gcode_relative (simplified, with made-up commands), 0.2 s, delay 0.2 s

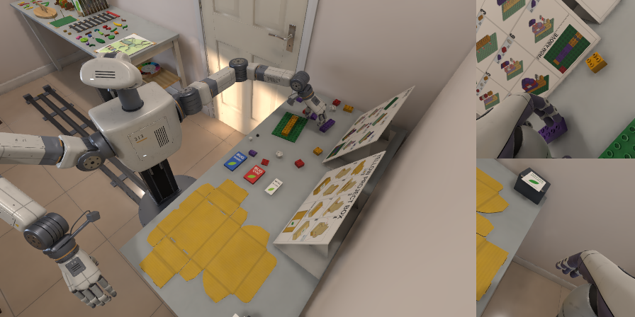R 462 -377 130, 0 0 -100, 100 0 0, 96, tips 15 -12 123, 21 106 124, 4 106 125, -13 107 122, -28 104 102. L 415 704 65, -4 21 -98, -99 -14 0, 50, tips 15 -14 124, 24 -79 125, 6 -80 125, -10 -40 66, -21 -39 60. Base. Camera 882 -186 930, -48 40 -78, 66 75 -2

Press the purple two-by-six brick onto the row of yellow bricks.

T2 G91 G1 X14.2 Y23.1 Z-7.1 A-3.7 B-0.3 C-2.1 S42.5
T2 M100 (thumb) 0.0 0.7 0.0
T2 M100 (index) -0.1 -0.1 -0.1
T2 M100 (middle) 0.0 0.7 0.0
T2 M100 (ring) 0.0 0.0 1.0
T2 M100 (little) -0.9 0.0 0.6
